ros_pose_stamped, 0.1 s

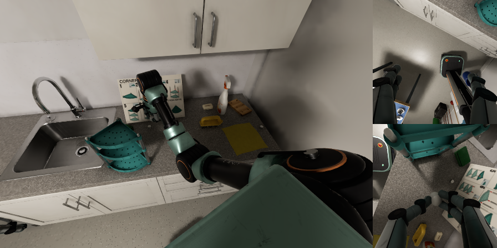R 635 -167 271, 25 2 -97, 96 13 25, 10, tips 0 -13 144, 12 14 146, -12 14 146. L 381 353 348, 0 0 -100, 0 -100 0, 126, tips 0 75 145, 12 -74 147, -12 -74 147. Base. Head -32 48. Camera 121 -40 784, 57 -36 -74, -53 -85 0
right_pose: {position: {x: 0.6352, y: -0.1667, z: 0.2711}, orientation: {x: 0.652, y: 0.748, z: 0.092, w: 0.087}}
right_gripper: {position: 0.0101}
right_thumb: {thumb_x: 0.0000, thumb_y: -0.0131, thumb_z: 0.1439}
right_index: {index_x: 0.0115, index_y: 0.0145, index_z: 0.1458}
right_middle: {middle_x: -0.0115, middle_y: 0.0137, middle_z: 0.1457}
left_pose: {position: {x: 0.3806, y: 0.3526, z: 0.3485}, orientation: {x: 1.000, y: 0.000, z: -0.001, w: 0.000}}
left_gripper: {position: 0.1261}
left_thumb: {thumb_x: 0.0000, thumb_y: 0.0751, thumb_z: 0.1454}
left_index: {index_x: 0.0115, index_y: -0.0741, index_z: 0.1465}
left_middle: {middle_x: -0.0115, middle_y: -0.0741, middle_z: 0.1465}
base: {forward: 0.0000, left: 0.0000, turn_left: 0.000}
head: {pan: -0.558, tilt: 0.837}

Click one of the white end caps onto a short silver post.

right_pose: {position: {x: 0.6596, y: -0.1226, z: 0.2885}, orientation: {x: 0.599, y: 0.790, z: 0.101, w: 0.082}}
right_gripper: {position: 0.0000}
right_thumb: {thumb_x: 0.0000, thumb_y: 0.0100, thumb_z: 0.1318}
right_index: {index_x: 0.0115, index_y: -0.0058, index_z: 0.1365}
right_middle: {middle_x: -0.0115, middle_y: -0.0052, middle_z: 0.1368}
left_pose: {position: {x: 0.3805, y: 0.3524, z: 0.3485}, orientation: {x: 1.000, y: 0.000, z: -0.001, w: 0.001}}
head: {pan: -0.556, tilt: 0.837}
